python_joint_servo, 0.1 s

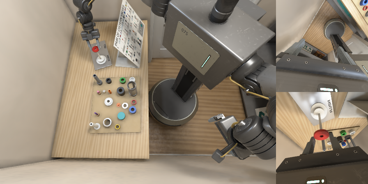R joints 101 88 -122 97 -51 19 -138, 405 -541 170, 24 40 -88, -86 51 0, 47. L joints -10 139 37 140 -58 48 160, 304 317 471, -11 0 -99, -23 -97 3, 110. Torso joints 814. Base. Camera 535 172 1045, -17 -29 -94, -78 63 -5
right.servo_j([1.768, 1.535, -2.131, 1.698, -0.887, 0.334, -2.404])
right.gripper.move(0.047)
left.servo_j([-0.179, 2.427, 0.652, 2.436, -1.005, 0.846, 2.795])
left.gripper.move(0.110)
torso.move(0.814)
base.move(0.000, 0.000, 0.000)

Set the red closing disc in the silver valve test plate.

right.servo_j([1.753, 1.531, -2.138, 1.704, -0.863, 0.327, -2.397])
right.gripper.move(0.037)
